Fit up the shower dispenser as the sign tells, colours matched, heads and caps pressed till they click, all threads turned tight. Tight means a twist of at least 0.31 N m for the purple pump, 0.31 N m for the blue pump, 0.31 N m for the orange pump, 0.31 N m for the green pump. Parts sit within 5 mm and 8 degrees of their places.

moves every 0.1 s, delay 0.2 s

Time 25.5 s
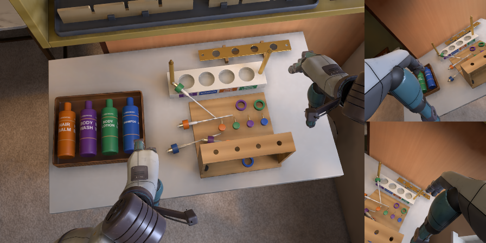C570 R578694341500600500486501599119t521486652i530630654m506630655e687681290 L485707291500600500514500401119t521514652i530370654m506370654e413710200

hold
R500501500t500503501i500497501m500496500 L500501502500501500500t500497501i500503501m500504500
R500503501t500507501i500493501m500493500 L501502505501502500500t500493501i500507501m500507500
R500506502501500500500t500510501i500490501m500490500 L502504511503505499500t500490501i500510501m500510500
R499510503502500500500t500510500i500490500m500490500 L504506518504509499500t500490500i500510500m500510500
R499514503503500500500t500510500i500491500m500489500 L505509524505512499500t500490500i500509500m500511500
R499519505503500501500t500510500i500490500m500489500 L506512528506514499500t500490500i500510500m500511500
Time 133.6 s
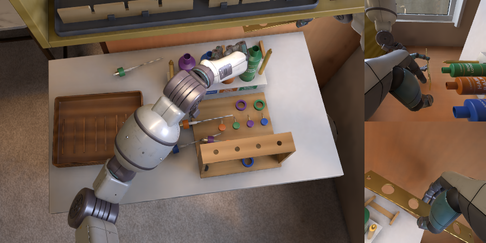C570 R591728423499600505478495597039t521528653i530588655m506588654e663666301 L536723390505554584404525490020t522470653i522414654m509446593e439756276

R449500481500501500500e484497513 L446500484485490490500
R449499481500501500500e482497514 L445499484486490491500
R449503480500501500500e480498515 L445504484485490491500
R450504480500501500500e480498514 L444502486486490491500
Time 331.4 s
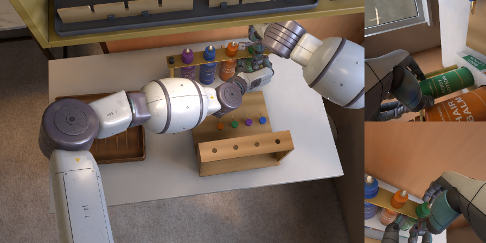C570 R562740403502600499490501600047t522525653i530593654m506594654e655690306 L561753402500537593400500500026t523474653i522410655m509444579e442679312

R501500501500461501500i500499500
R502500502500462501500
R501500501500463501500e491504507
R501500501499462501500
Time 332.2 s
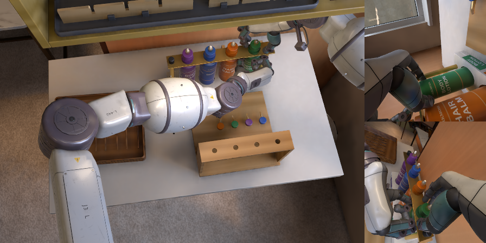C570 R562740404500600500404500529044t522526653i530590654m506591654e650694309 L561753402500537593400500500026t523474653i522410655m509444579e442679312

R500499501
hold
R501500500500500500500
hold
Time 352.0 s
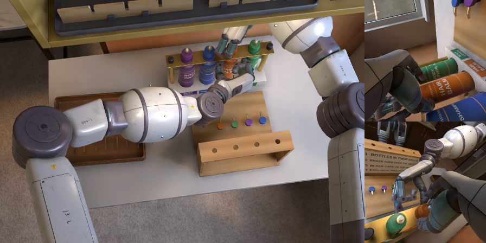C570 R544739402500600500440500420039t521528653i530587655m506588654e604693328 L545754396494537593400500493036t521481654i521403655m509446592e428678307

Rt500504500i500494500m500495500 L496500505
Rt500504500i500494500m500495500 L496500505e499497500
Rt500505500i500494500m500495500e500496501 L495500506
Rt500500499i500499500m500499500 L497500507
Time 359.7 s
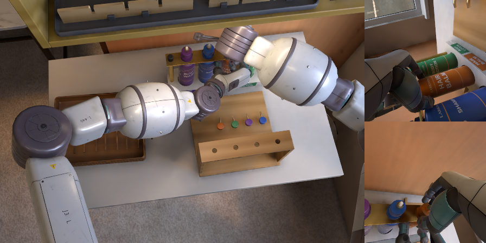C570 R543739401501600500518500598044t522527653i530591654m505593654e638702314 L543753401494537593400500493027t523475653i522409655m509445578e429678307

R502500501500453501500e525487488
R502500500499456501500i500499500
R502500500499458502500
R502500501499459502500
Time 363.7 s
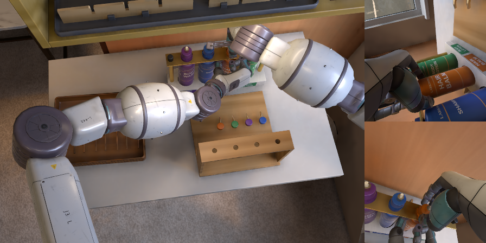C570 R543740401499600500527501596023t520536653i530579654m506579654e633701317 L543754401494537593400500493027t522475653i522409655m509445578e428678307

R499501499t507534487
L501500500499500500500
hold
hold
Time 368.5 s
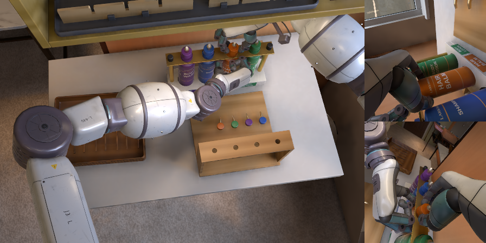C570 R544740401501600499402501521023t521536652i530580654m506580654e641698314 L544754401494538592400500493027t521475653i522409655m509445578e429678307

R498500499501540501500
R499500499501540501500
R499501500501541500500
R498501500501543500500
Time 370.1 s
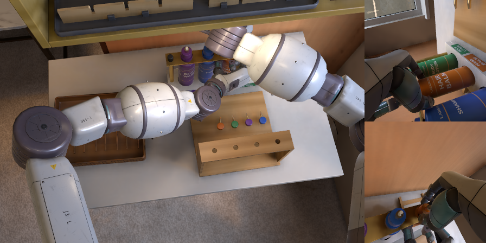C570 R543740401500600500558500582023t521536652i531579654m506580654e626700320 L543753401494538592400500493027t522475653i522410655m509445578e428678307

Rt500499500i501500500m500501500
Ri500500499
Rt501500500i499500499m500501499
R500499500500497500500t500499500i500501500
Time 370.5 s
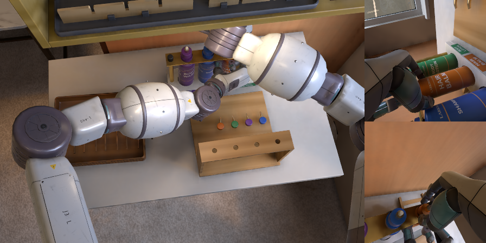C570 R543740401500600500558500582026t521534652i532581655m506581655e626699321 L543753401494538592400500493027t522475653i522410655m509445578e428678307

R500499500500480500500t500495500i500505500m500505500
R501499499500461500500t500492500i499509500m500509500e537495484
R503500498500450500500i499508500m500509500
R504499498500448501500i499504500m500504500
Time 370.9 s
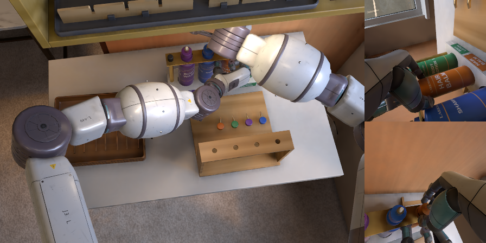C570 R542740401501600499543500590034t521531653i531586655m506585654e628699320 L543754401494538592400500493027t522475653i522410655m509445578e428678307

R503501499500450501500i499500500e536496481
R501499500500452502500t500499501m500499500e530488485
R501500501500455502500i500499500
R502499501500458502500
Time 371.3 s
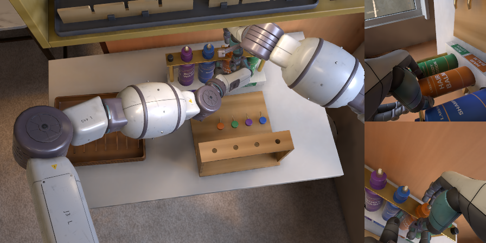C570 R543740401502600500475501597044t521526653i530591655m506591654e644697312 L543754401494538592400500493027t522475653i522410655m509445578e429678307

R503501501500460501500
R502500501500460501500e496501502
R501500501499461501500
R501500501499460501500
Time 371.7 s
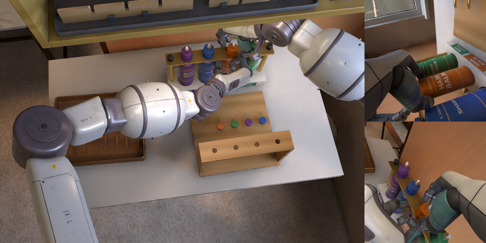C570 R544740401501600501421500561045t521525654i530590655m506591654e648695310 L543754401494538592400500493027t522475653i522410655m509445578e429678307

R501501501499459500500
R501501501499456500500
R500500502499453500500e456498523
R500500502499453500500
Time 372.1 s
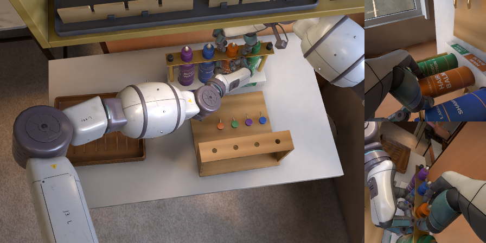C570 R544740401500600501400500509045t521525654i530590655m506591654e639697315 L543754401494538592400500493027t522475653i522410655m509445578e429678307

R499499501499468500500
R499500500499486499500
hold
hold
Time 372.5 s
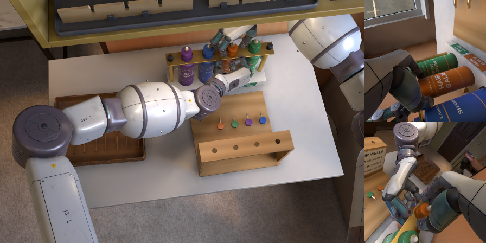C570 R544740402499600500406499465045t521525654i530590655m506591654e626696321 L543754401494538592400500493027t522475653i522410655m509445578e429678307

hold
hold
hold
R500501500
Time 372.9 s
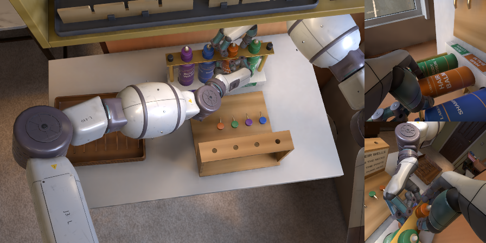C570 R544740402500600500407500464045t521525654i530590655m506591654e625696322 L543754401494538592400500493027t522475653i522410655m509445578e429678307

hold
hold
hold
Rt500503500i500498500m500499500
Rt500506500i500495500m500495500
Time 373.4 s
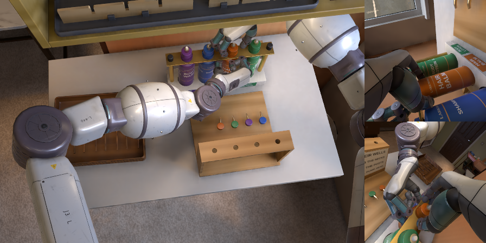C570 R544740402500600500407500464045t521525654i530590655m506591654e625696322 L543754401494538592400500493027t522475653i522410655m509445578e429678307

Ri500495500
Rt500505500i500495500m500495500
Rt500505500i500495500m500495500
Rt500505500i500495500m500495500
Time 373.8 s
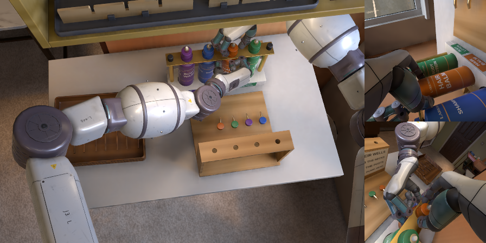C570 R544740402500600500407500464035t521531654i530586655m506586654e625696322 L543754401494538592400500493027t522475653i522410655m509445578e429678307

Rt500505500i500499500m500495500
Rt500500499m500495500
Rt500507498i500494498m500499499
Rt502521494i500485496m500495498
Rt503528492i499481495m500493497
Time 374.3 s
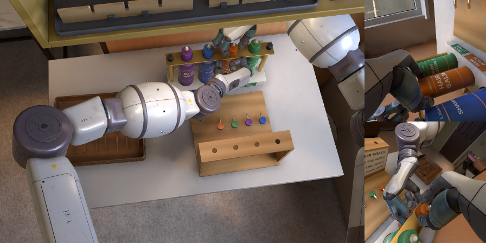C570 R544740402500600500407500464028t521534653i530583655m506581655e625696322 L543754401494538592400500493027t522475653i522410655m509445578e429678307

hold
Rt502526491i499482494m501492497
Rt503527491i500481494m501491497
hold
Rt503528490i499480493
R500500500500503500500
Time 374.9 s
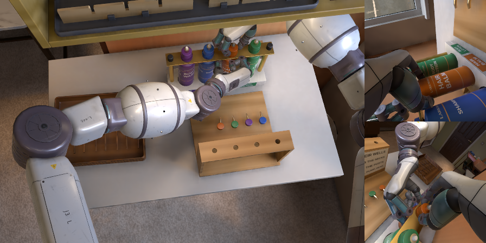C570 R544740402500600500407500464023t521537653i531581655m506580654e625696322 L543754401494538592400500493027t522475653i522410655m509445578e429678307

R500500499500521500500t503529489m501491496
R500500499500539500500t504530489i499479493m501490496e544503480
R501500498501547501500t504532488i499478492m501489496
R501500498501546501500t505535486i499476491m501488495
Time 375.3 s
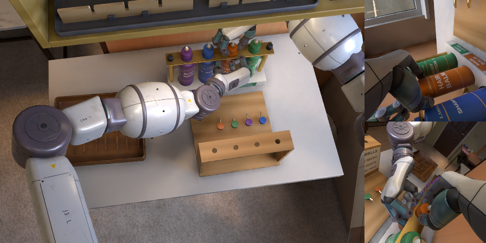C570 R544740402501600499401501490023t521537653i530581655m506580654e633697318 L543754401494538592400500493027t522475653i522410655m509445578e429678307

R499500499501544501500
R497500499501542501500
R497501499501541501500e517506487
R498501499501536501500e507518491
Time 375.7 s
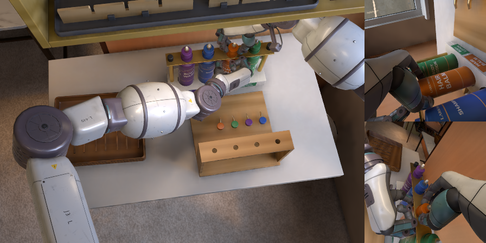C570 R544740401501600499413501550023t521537653i531580654m506580654e646695311 L543754401494538592400500493027t522475653i522410655m509445578e429678308

R500504500501529501500e501521494
R500506500501523500500
R500507501501521500500
R500508500501521500500t509535487i498477492m500487495
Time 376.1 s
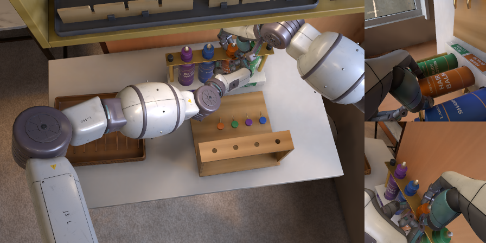C570 R543740401500600500441500581023t518537652i531580654m506581654e648701309 L543754401494538592400500494027t522475653i522410655m509445578e428678307

R500508500500521500500
R500507501500516499500
R501507501500509499500t511535487
R501507501
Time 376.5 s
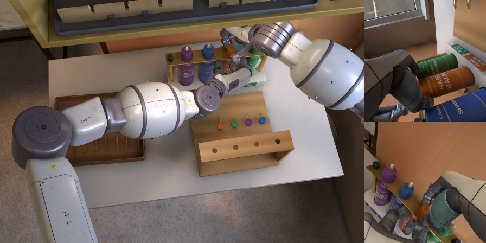C570 R543741401499600500462499593023t517537652i531579654m506581654e647702309 L543754401494538592400500494028t522475653i522410655m509445578e428678307

hold
Rt512535486
R501507501499502499500
R501507501499508499500
R500508501499515500500
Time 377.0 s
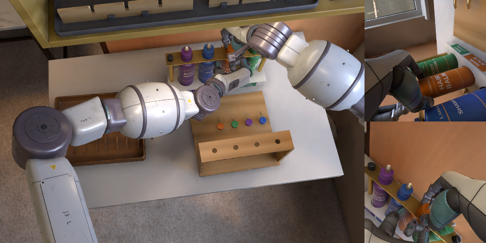C570 R543741401500600501466499594023t518537652i531579654m506581654e646703310 L543754401494538592400500494028t522475653i522410655m509445578e428678307

R500507500500519500500t513536486
R501507500500519500500e491502505
R501507501499513499500t517536486
hold
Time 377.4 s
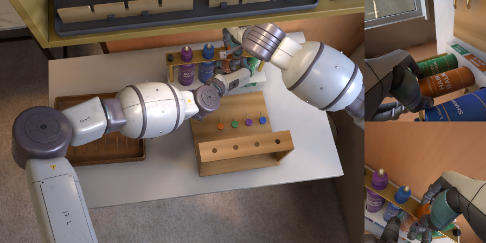C570 R543741401499600501484499599023t515537652i531578654m506582654e644703311 L543754401495538592400500494028t521475653i522410655m509445578e428678307

hold
R502507500t519537486i498480493m501485495
hold
Rt511519495i499490497m500492498 Lt502481496i503520496
Rt499500500i500499500m499500500 Lt499500500i500501500
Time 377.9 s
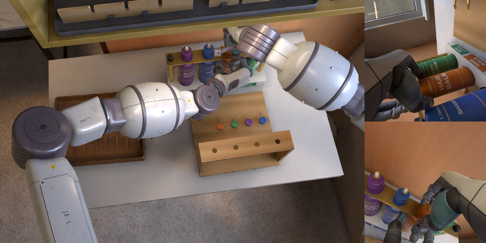C570 R542741401500600501490499600022t514537652i531577654m506582654e642703312 L543754401495538592400500495028t521475653i522410655m509445578e428679307

Rt500499500i500501500 Lt500501500i500499500
Rm500501500
R502507500t502500500i500501500 Lt500501500
Ri500502500m500501500 Li500501500
Rt503495500i500506500m500505500 Lt500505500i499497500m500500501
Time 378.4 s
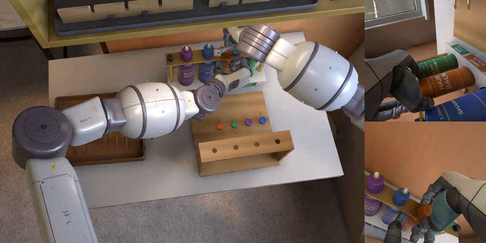C570 R542741401500600501491499600026t512534652i531579654m505584654e642703312 L543753401494538592400500494031t521477654i522407655m509445578e428678307

Rt507490501i499512501m500509500 Lt500507499i499495499m500501507
Rt507491501i498514501m501511500 Li499495499m500502509
Rt506491501i498512500m501505500 Li500498500m500501506
Rt505490501i499503500m500499500 Lt500502500i500501500m499499511
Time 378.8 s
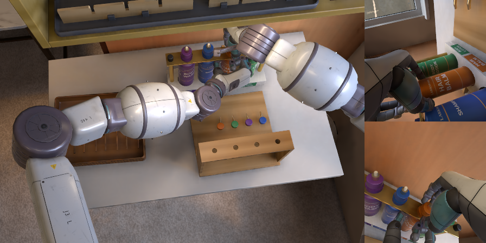C570 R543742401500600500492500600039t518532652i531590655m506593654e642703312 L543754400494538592400500493037t521481653i521402654m509446583e429678308

R499503498500500500500t504489501i500497500m500496500 Lm499499511
Rt503488502 Lt500501500m499498511
R500503499t502487502 Li500501500
R500503499t502487502
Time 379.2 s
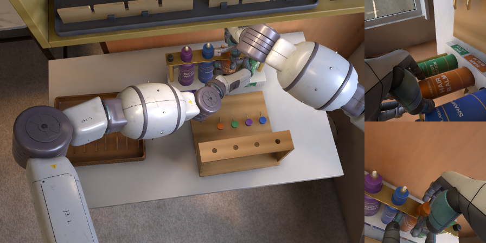C570 R543742401500600500492500600040t522531652i530592654m506592654e642703312 L543754400494537593400500493036t521482653i521403654m508446593e428678307

Rt501487502 Lt500501501
L499499498
L500499492
R501502498 L500499485t501500500
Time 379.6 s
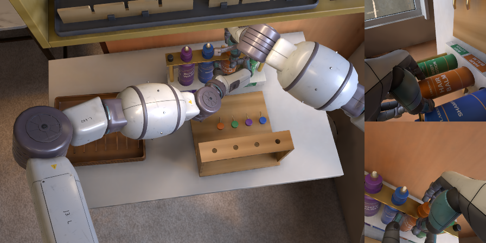C570 R543742401500600500492500600046t523524653i530591654m506591654e642703312 L543754400494537593400500493037t521481653i521403654m508445597e428679307

R502499498t499494500 L500498479m501500500e494495497
R503497498t499499500 L494499474499501500500t500499500m500500499e487493494
Rt498504500 L483499472499503501500t500499500e476492488
Rt499507499 L471502477501501501500m500501498e470501484
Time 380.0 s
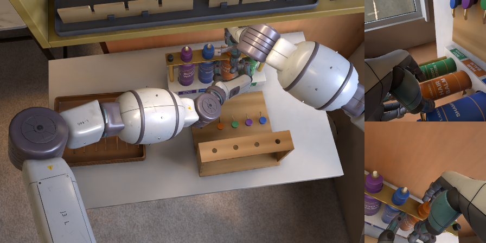C570 R543741401500600500492500600055t523516654i530590654m506591654e642703312 L543753394494537593400500493037t522481653i521404654m509445598e426678307

Rt499507499 L466500490507496500500m500501497e472513484
R499497501t500506499 L469503499510493500500e480522487
R500490501 L478504507509494500500m500500498e489519492
R500479501500499500500t500502500 L488501508506496500500
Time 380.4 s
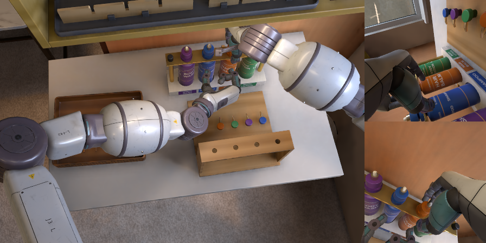C570 R543741400500600500492500600046t521524653i530591654m506591654e642703312 L530754387491531595400500490036t522481653i521404654m508446594e414681300

R499473498500496500500 L495502505m500500499
R497472497500491500500 L498501501
R495476496500486500500
R492485495500482499500
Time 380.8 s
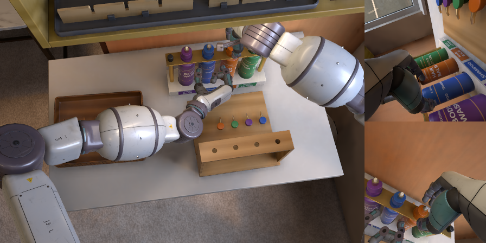C570 R543731400500600501486499599045t522526653i530591654m506591654e643699312 L527754389487526596401500487036t522481653i521404654m508446593e413684299

R492490496500480500500
R492492496500479500500e504494499
R493493496500480500500e504494499
R494494496500480500500
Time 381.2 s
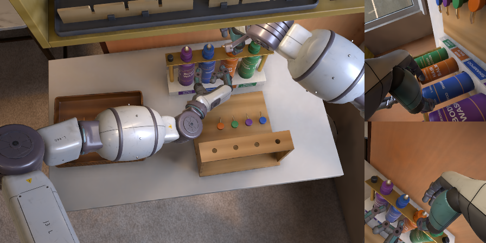C570 R540726399501600501464500593045t522526653i530591654m506591654e644697312 L527754389487526596401500487035t522481653i521404654m508446593e413684299

R494495496499480500500
R494497496499480500500
R495497496500480500500
R496499496500480501500
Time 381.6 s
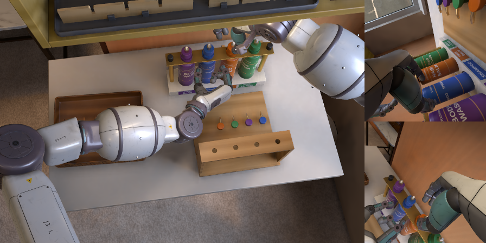C570 R537723397501600501436500577045t522526653i530591654m506591654e644695312 L527754389487526596401500487035t522481653i521404654m508446593e413684299

R496499496499480501500
R496499496499480500500
R495499496500480500500
R496500497500480500500
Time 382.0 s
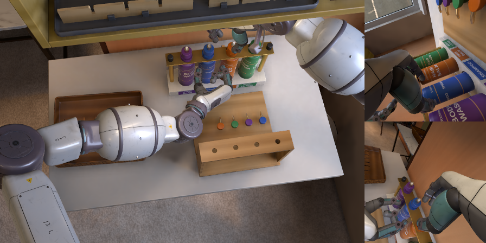C570 R536723395500600501419500559045t522526653i530591654m506591654e644696312 L527754389487526596401500487035t522481653i521404654m508446593e413684299

R497501497499480500500e491499505
R497500497499480499500
R496500497500480499500
R496501497500480500500
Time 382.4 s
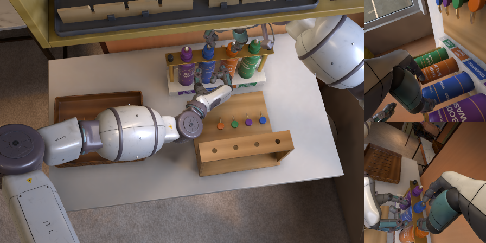C570 R534723394500600501405500531045t522526653i530591654m506591654e640696315 L527754389487526596401500487035t522481653i521404654m508446593e413683299

R497501497499480500500
R496501498499480500500
R496500499500480499500
R496501500500480499500
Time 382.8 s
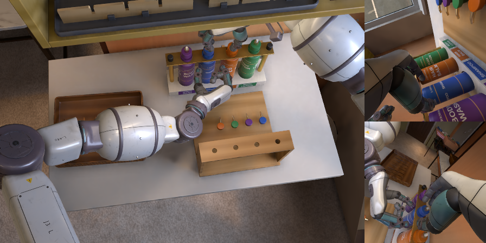C570 R533723393500600501400500502045t522526653i530591654m506591654e633697318 L527754389487526596401500487035t522481653i521404654m508446593e413684299

R496501500500480499500
R495503501499480500500
R495503502499480500500e476493511
R495503503499480499500
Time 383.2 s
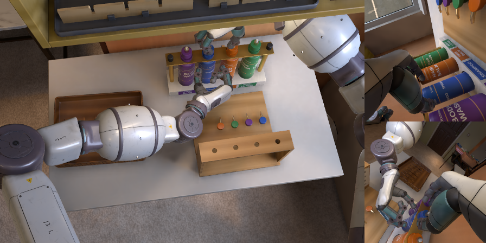C570 R531723393500600501403500474045t522526653i530591654m506591654e625697321 L527754389487526596401500487035t522481653i521404654m508446593e413684299

R496502504500480499500
R495503505500480499500
R495504506500480499500
R494504507500480499500
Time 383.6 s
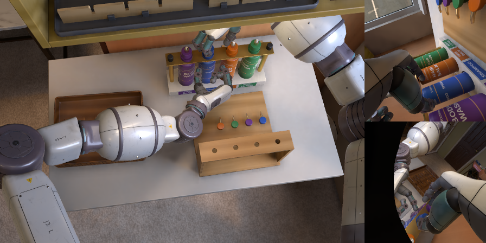C570 R529724394499600501413500451045t522526653i530591654m506591654e617695325 L527754389487526596401500487035t522481653i521404654m508446593e413684299

R495504508500480499500
R495504509500480499500
R495504510500481499500
R495503508500484499500
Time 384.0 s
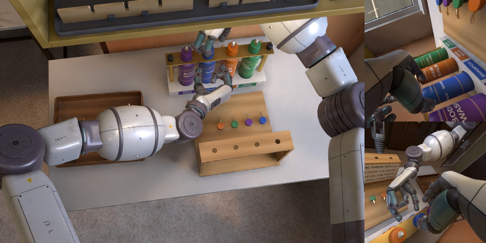C570 R527726397499600500433500426045t522526653i530591654m506591654e600691329 L527754389487526596401500487035t522481653i521404654m508446593e413684299

R496503505500489499500
R498501503500493499500
R500501502
hold
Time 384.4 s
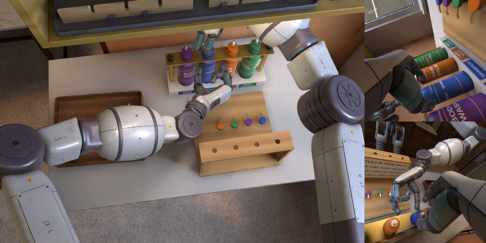C570 R526727400499600500447499415045t522526653i530591654m506591654e589687331 L527754389487526596401500487035t522481653i521404654m508446593e413684299

hold
hold
R500506501 L500500503
R501513501 L499500506
R501522501e502507499 L499500509
